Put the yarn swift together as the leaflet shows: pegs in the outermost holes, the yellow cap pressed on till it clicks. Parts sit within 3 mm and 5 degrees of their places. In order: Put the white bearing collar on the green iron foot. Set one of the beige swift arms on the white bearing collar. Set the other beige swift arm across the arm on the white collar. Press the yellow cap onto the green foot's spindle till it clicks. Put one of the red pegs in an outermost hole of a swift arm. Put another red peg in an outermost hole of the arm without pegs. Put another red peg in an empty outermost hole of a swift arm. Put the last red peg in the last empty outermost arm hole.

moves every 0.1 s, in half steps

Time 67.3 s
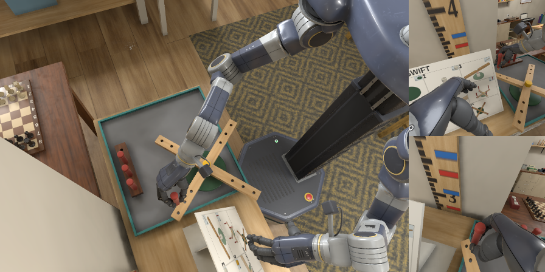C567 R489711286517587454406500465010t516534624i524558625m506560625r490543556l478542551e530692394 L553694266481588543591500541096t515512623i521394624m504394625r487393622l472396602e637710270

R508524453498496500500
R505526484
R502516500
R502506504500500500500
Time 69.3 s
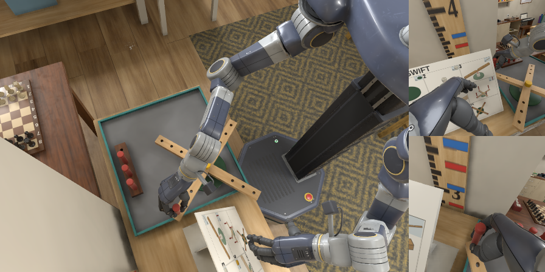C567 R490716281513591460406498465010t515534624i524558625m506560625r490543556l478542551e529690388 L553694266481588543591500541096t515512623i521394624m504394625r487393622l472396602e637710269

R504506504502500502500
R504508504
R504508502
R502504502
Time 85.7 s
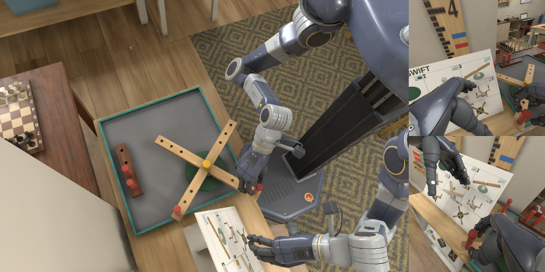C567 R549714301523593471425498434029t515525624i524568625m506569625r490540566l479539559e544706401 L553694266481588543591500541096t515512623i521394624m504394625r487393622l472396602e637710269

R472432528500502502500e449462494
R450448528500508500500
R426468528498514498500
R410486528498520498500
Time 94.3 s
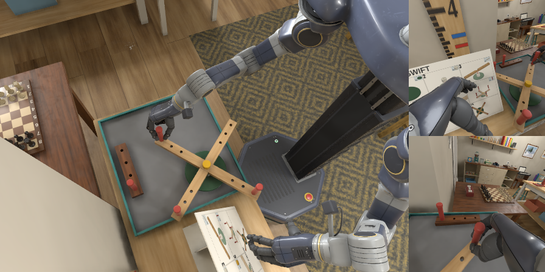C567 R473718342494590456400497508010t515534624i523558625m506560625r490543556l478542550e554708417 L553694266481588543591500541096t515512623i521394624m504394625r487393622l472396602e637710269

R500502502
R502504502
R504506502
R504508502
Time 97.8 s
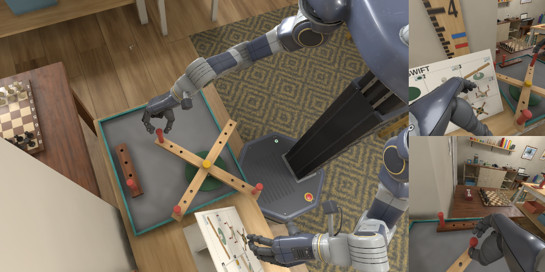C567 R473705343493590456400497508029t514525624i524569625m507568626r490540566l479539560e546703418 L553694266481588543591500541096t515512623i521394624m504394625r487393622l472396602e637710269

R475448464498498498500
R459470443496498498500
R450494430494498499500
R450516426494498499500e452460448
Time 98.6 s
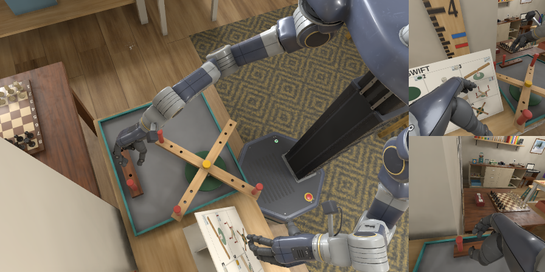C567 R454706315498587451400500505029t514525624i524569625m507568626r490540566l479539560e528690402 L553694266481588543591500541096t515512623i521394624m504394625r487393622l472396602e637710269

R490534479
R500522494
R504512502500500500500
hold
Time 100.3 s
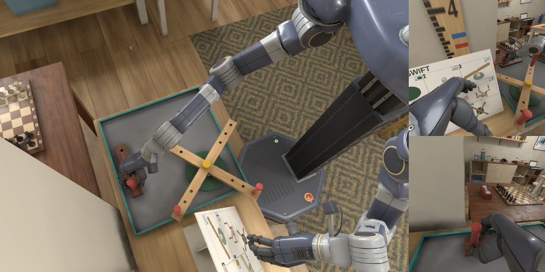C567 R452733303497587450400500505019t515529624i524565625m507562626r490540566l479539560e531694392 L553694266481588543591500541096t515512623i521394624m504394625r487393622l472396602e637710269

Ri500495500m500494500
Rt500499500i500495500m500499499
Ri500495500
Ri500497500
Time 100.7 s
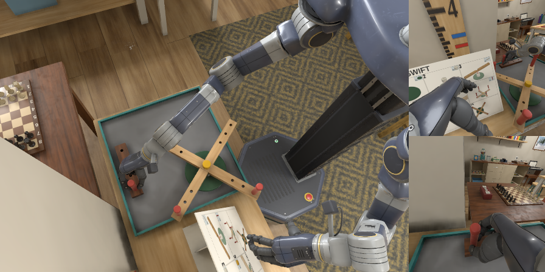C567 R452733303497587450400500506015t515529625i524559626m507559625r490540566l479539560e531694392 L553694266481588543591500541096t515512623i521394624m504394625r487393622l472396602e637710269

Rt500509498i499498499m499495499l500500499
Rt501515496i499497498m499492498r500500497l500500497
Rt501511498i499498499m500495499l501500497
Rt501510498i499496499m500494498r500500497
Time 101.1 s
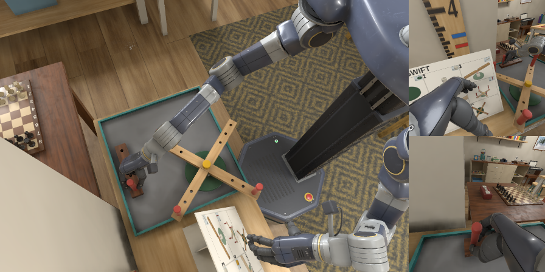C567 R452733303497587450400500506012t515532624i524559625m506558626r490540564l479539558e531694392 L553694266481588543591500541096t515512623i521394624m504394625r487393622l472396602e637710269

Rt501511497i499495498m500493497r500500497l501501497
Rt501512497i499494498r500500497
Rt501512496
R504500502m499492496r500500497l500500498
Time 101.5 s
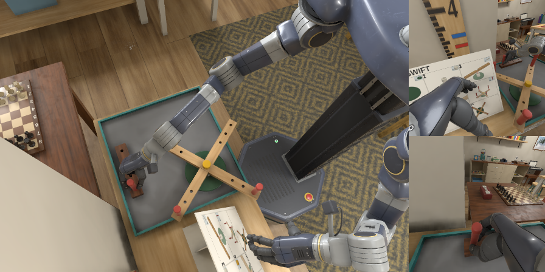C567 R452733303497587450400500506012t515532624i523559625m506558626r490540561l479540555e531694392 L553694266481588543591500541096t515512623i521394624m504394625r487393622l472396602e637710269

Rl500500498
hold
Rr500501498l500501498
R506500503
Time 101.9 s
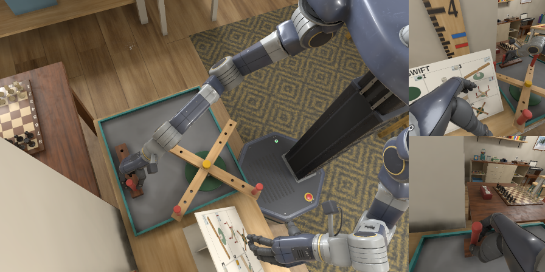C567 R452733303497587450400500506011t515532624i523559625m506557625r491540558l479540553e531693392 L553694266481588543591500541096t515512623i521394624m504394625r487393622l472396602e637710269

R506494503
R506482503t500512497r499501499l500501499
R504468504
R506456505
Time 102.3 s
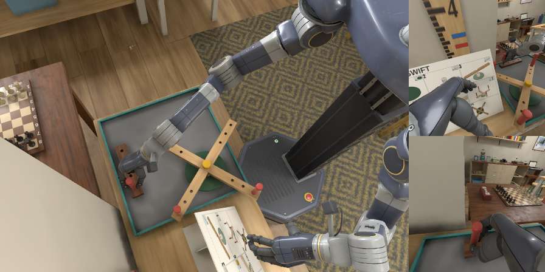C567 R452730303497587450400500506011t515532624i523559625m506557625r490541557l479541551e530693392 L553694266481588543591500541096t515512623i521394624m504394625r487393622l472396602e637710269

R515452509500498500500r500502499
R523452516500494500500
R536450525500486500500e487486517
R547442534500476500500
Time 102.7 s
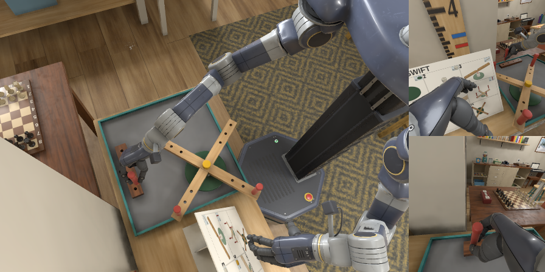C567 R456717306499587450400500501011t515532624i523559625m506557625r490543556l478542551e530693397 L553694266481588543591500541096t515512623i521394624m504394625r487393622l472396602e637710270

R555444540500470500500t500514496i499494498m500491496
R564454543500466498500t501516495i499493498
R568466547502462498500t501517494i499493497m500490495
R570474548502462500500e507500540
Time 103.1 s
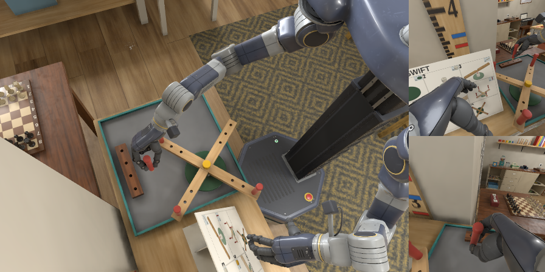C567 R468707314510587451402500480011t515532624i524559625m506558626r490543556l478542551e533695408 L553694266481588543591500541096t515512623i521394624m504394625r487393622l472396602e637710270

R572482550500462500500e511504539
R575490552500462498500e515506535
R574494550500462498500e517506531
R574498550500462498500
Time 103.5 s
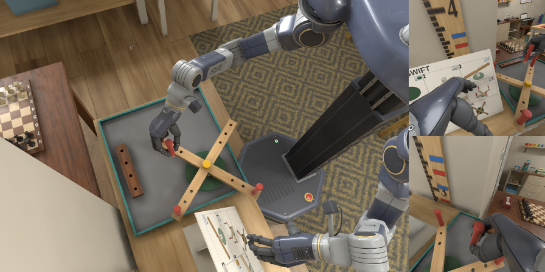C567 R485703326524587457413499450011t515533624i524559625m506558626r490543556l478542551e539698418 L553694266481588543591500541096t515512623i521394624m504394625r487393622l472396602e637710269

R576502550500462498500
R576502550500462498500
R574504550502462498500
R574506550502462500500
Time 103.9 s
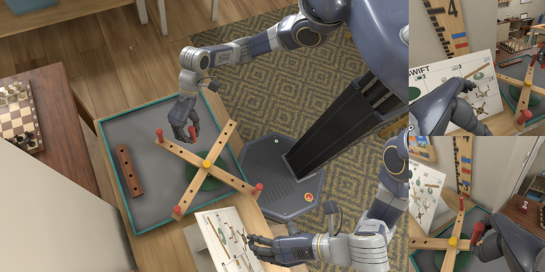C567 R502703337535587465430500428011t515533624i524559625m506558626r490543556l478542551e548703424 L553694266481588543591500541096t515512623i521394624m504394625r487393622l472396602e637710270

R576508550500462500500e516502519
R576510550500462498500t500516495m499489494
R579512552502462498500
R581518553502464498500
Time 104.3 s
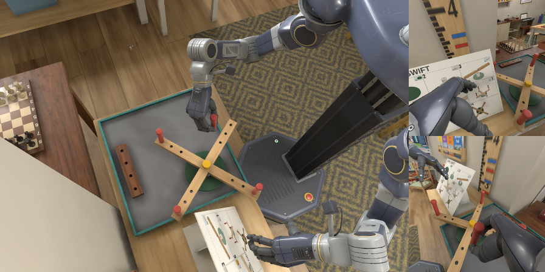C567 R518704349543587477453500412011t515533624i524558625m506558626r490543556l478542551e556706428 L553694266481588543591500541096t515512623i521394624m504394625r487393622l472396602e637710269

R577528552500470498500
R570542546500480498500
R553544536502490498500
R530538520502496498500e524508494
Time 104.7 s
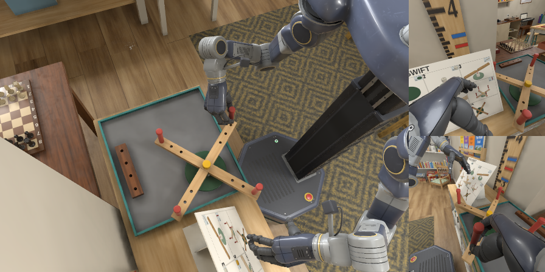C567 R531710358546587483466500406011t515533624i524558625m506558625r490543556l478542551e572713424 L553694266481588543591500541096t515512623i521394624m504394625r487393622l472396602e637710269

R515528509
R506516503t501513496i499495499
Rt500510497i499496499m500491495
R506504503500498500500
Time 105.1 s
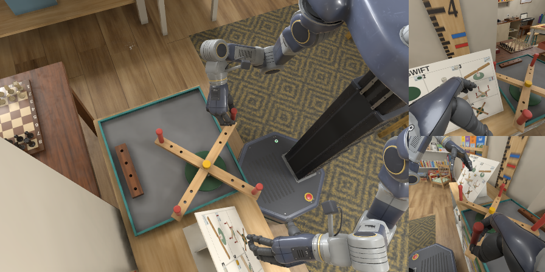C567 R533715359547587484467500406011t515532624i524559625m506558625r490543556l478542551e575714423 L553694266481588543591500541096t515512623i521394624m504394625r487393622l472396602e637710269

R506502503t500511497
hold
R504504504500500502500
R506508503499500506500
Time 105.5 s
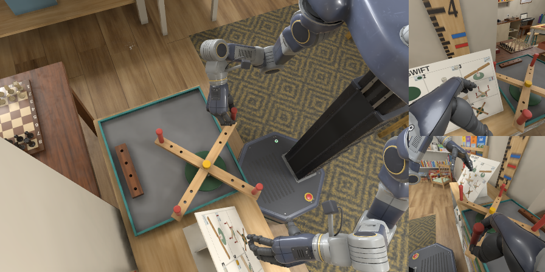C567 R533715359547587484468500405012t515532624i524558625m507557625r490543556l478542551e575714423 L553694266481588543591500541096t515512623i521394624m504394625r487393622l472396602e637710269

R508510503497500508500
R508510505497500508500
R508512505499500506500
R506514503
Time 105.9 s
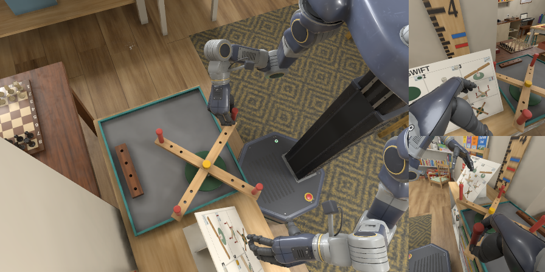C567 R533716359541589482467496406012t515532624i524558625m507557625r490543556l478542551e580715419 L553694266481588543591500541096t515512623i521394624m504394625r487393622l472396602e637710269

R504512504
hold
hold
R508504501
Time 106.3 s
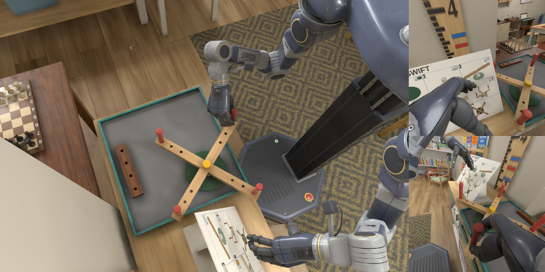C567 R533717360541589482467496406012t515532624i524558625m507557625r490543556l478542551e581715418 L553694266481588543591500541096t515512623i521394624m504394625r487393622l472396602e637710269

R510506501
R508506505
hold
R502504506
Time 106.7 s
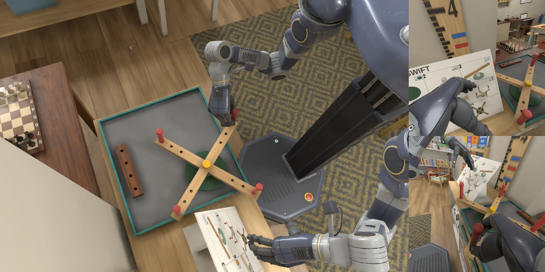C567 R534718360541589482468496405012t515532624i524558625m507557625r490543556l478542551e581716418 L553694266481588543591500541096t515512623i521394624m504394625r487393622l472396602e637710269

R502506506
R506508503
R508510501
R508512501
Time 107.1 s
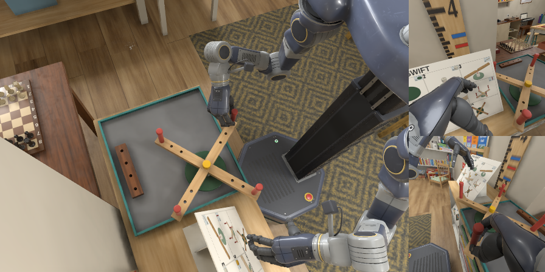C567 R533718360541589482468496405012t515532624i524558625m507557625r490543556l478542551e582716417 L553694266481588543591500541096t515512623i521394624m504394625r487393622l472396602e637710269

R508512503
R508514503
R506514503
R506514505
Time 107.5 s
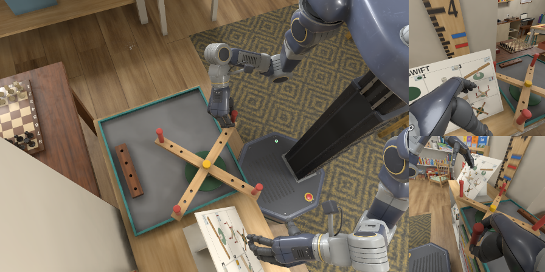C567 R533721359541589482467496406012t515532624i524558625m507557625r490543556l478542551e583716415 L553694266481588543591500541096t515512623i521394624m504394625r487393622l472396602e637710269

R508512505
R508508503
hold
hold
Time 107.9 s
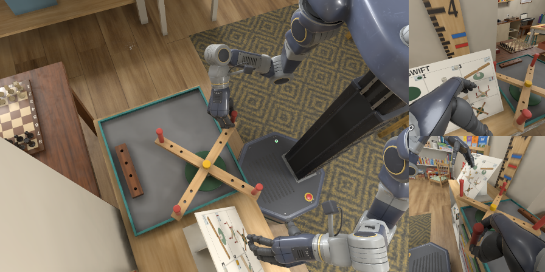C567 R533721360541589482468496405012t515532624i524558625m507558625r490543556l478542551e584717414 L553694266481588543591500541096t515512623i521394624m504394625r487393622l472396602e637710269

hold
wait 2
R508506505
Rt502512497i499497499m499490495
hold
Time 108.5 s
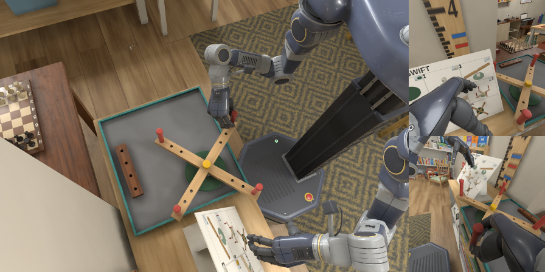C567 R534722360541589482467496406012t515532624i524558625m507558625r490543556l478542551e584717414 L553694266481588543591500541096t515512623i521394624m504394625r487393622l472396602e637710269

hold
Rt500506499i500498500m499495498
R506502503t499500500i500499500m500499500
Rt499498500i500501500m500502500
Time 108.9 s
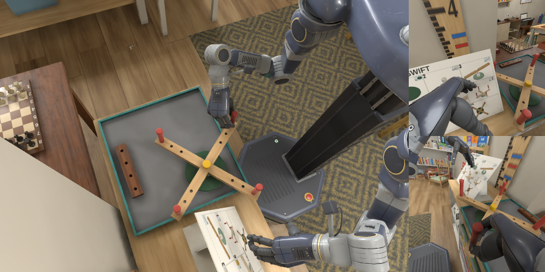C567 R534722360541589482467496405012t516532625i524559626m507558625r490543556l478542551e584717414 L553694266481588543591500541096t515512623i521394624m504394625r487393622l472396602e637710269

Rt499497500i500503500m500503500
Rt500497500i500504500m500504500
Rt500494500i500507500m500509500r500499502l500499501
Rt500496500i500506500r500497503l501497503
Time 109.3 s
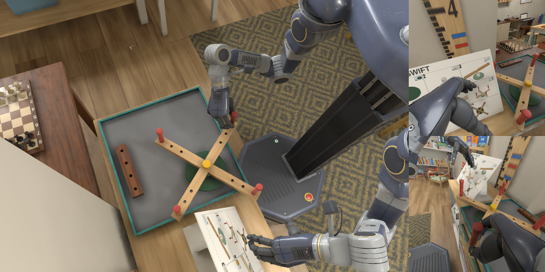C567 R533721360541589482468496405019t515528625i524562626m507561625r490543556l478542551e584717414 L553694266481588543591500541096t515512623i521394624m504394625r487393622l472396602e637710269

Rr500499505l500498505
Ri500502500r500499503
R506502505r500501505l500500502
R502492506t500501500r500499505l501500502
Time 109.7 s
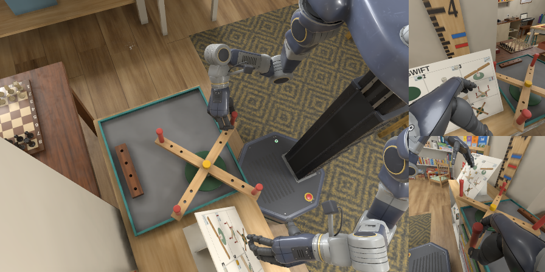C567 R533721360541589482467496406029t515525625i524568626m507568625r490541561l478539556e584717415 L553694266481588543591500541096t515512623i521394624m504394625r487393622l472396602e637710269

R495476506m499500500r500499505
R487456511500500502500
R481442514l500500502
R477434514e405454564
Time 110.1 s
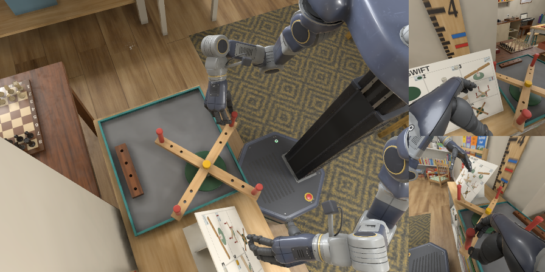C567 R530712361541590483467497406028t515526625i524568626m506568625r490540566l479539558e573713425 L553694266481588543591500541096t515512623i521394624m504394625r487393622l472396602e637710269

R473432518l500500502e406448556
R468436527e412442555
R467440533e422434555
R465444537e433436544
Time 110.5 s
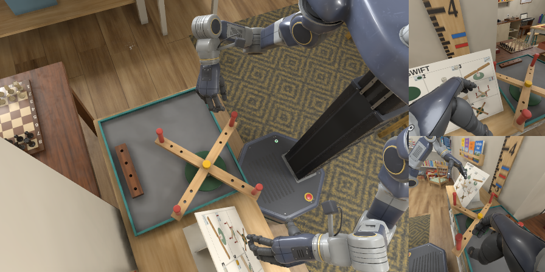C567 R522697366541590483468497405028t515526625i524568626m506568625r490540566l479539559e558701437 L553694266481588543591500541096t515512623i521394624m504394625r487393622l472396602e637710269

R467456535e445442535
R478472526e458454528
R489484515e469468515
Re476480502
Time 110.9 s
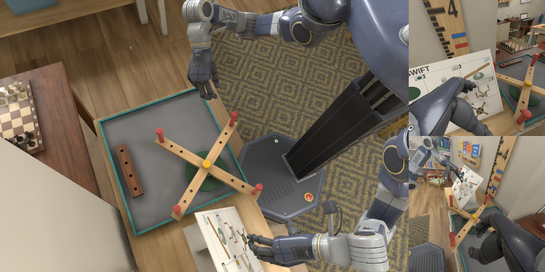C567 R516689372541590483467496406028t515526625i524568626m506568625r490540566l479539559e553693444 L553694266481588543591500541096t515512623i521394624m504394625r487393622l472396602e637710269

hold
R502502502
hold
hold
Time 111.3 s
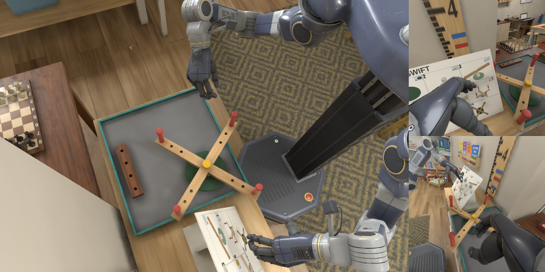C567 R516689372541590483467496406028t515526625i524568626m506568625r490540566l479539559e553692445 L553694266481588543591500541096t515512623i521394624m504394625r487393622l472396602e637710269

R504502502
hold
hold
hold
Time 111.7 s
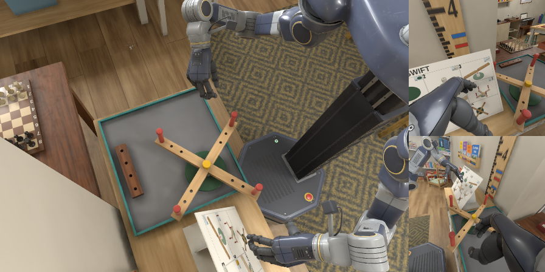C567 R516689372541590483467496406028t515526625i524568626m506568625r490540566l479539559e553692445 L553694266481588543591500541096t515512623i521394624m504394625r487393622l472396602e637710269

hold
hold
hold
hold
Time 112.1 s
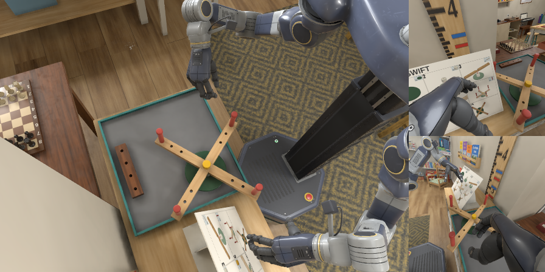C567 R516689372541590483467496406028t515526625i524568626m506568625r490540566l479539559e553692445 L553694266481588543591500541096t515512623i521394624m504394625r487393622l472396602e637710269

done
